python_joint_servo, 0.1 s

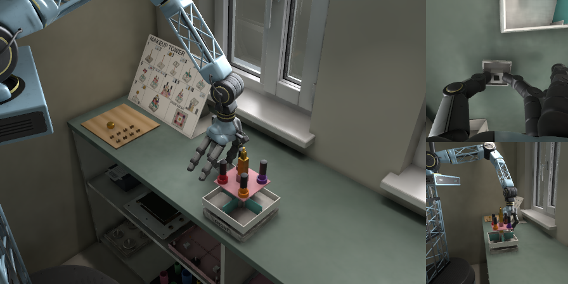R joints -31 74 -38 100 75 38 114, 684 18 62, -3 -1 -100, -97 -24 3, 20, tips 0 -23 175, 30 114 165, 0 20 178, -30 117 163. Torso joints 710. Base. Camera 165 -1034 1009, 33 73 -59, 91 -41 0
arm.servo_j([-0.543, 1.300, -0.660, 1.745, 1.301, 0.660, 1.982])
arm.gripper.move(0.020)
arm.move_thumb(0.000, -0.023, 0.175)
arm.move_index(0.030, 0.114, 0.165)
arm.move_middle(0.000, 0.020, 0.178)
arm.move_ring(-0.030, 0.117, 0.163)
torso.move(0.710)
base.move(0.000, 0.000, 0.000)

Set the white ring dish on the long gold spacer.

arm.servo_j([-0.571, 1.215, -0.717, 1.804, 1.246, 0.705, 1.990])
arm.gripper.move(0.006)
arm.move_thumb(0.000, -0.010, 0.171)
arm.move_index(0.030, 0.106, 0.170)
arm.move_middle(0.000, -0.001, 0.169)
arm.move_ring(-0.030, 0.109, 0.169)
